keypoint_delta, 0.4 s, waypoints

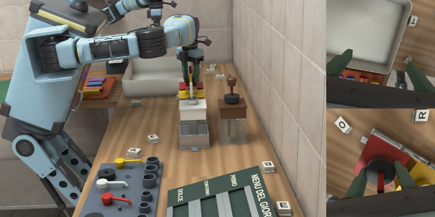R 82 505 1786, 0 100 0, 64 0 -77, 54. L -49 393 2198, 0 100 0, -4 0 -100, 110. Base. Camera 684, -2 33 94, 100 6 0

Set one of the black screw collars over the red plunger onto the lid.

R501504500519500506480500493 L500500500 B500500500
